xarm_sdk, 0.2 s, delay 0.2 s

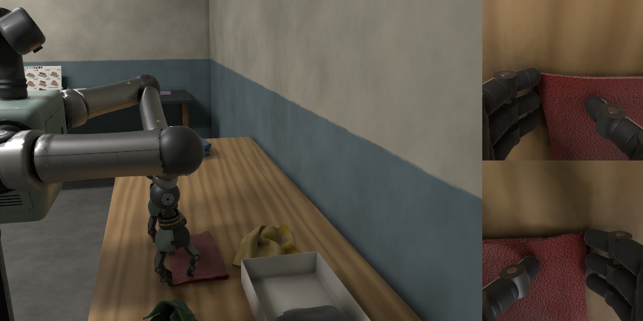R 415 -38 25, 11 0 -99, -99 0 -11, 40, tips 0 -29 145, 23 28 146, 0 28 146, -23 28 146. L 396 194 25, 12 0 -99, 99 1 12, 39, tips 0 29 145, 23 -28 146, 0 -28 146, -23 -28 147. Base. Camera 377 -1132 674, 18 94 -29, 98 -19 0
right.set_servo_cartesian([414.8, -38.2, 24.6, -173.5, -0.1, -89.8])
right.set_gripper_position(266)
right.move_thumb(0.0, -29.4, 144.8)
right.move_index(23.0, 27.6, 146.3)
right.move_middle(0.0, 27.8, 146.4)
right.move_ring(-23.0, 28.0, 146.4)
left.set_servo_cartesian([396.0, 193.7, 25.1, 173.0, 0.0, 90.8])
left.set_gripper_position(265)
left.move_thumb(0.0, 29.2, 144.7)
left.move_index(23.0, -27.9, 146.5)
left.move_middle(0.0, -27.8, 146.3)
left.move_ring(-23.0, -27.9, 146.6)
base.move(0.0, 0.0, 0.0)

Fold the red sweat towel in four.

right.set_servo_cartesian([415.1, -39.2, 19.8, -173.5, -0.1, -89.8])
right.move_thumb(0.0, -29.7, 144.8)
right.move_index(23.0, 27.2, 146.3)
right.move_middle(0.0, 27.4, 146.5)
right.move_ring(-23.0, 27.6, 146.5)
left.set_servo_cartesian([396.1, 193.2, 20.6, 172.9, 0.1, 90.8])
left.set_gripper_position(268)
left.move_thumb(0.0, 29.4, 144.6)
left.move_index(23.0, -27.4, 146.6)
left.move_ring(-23.0, -28.1, 146.6)
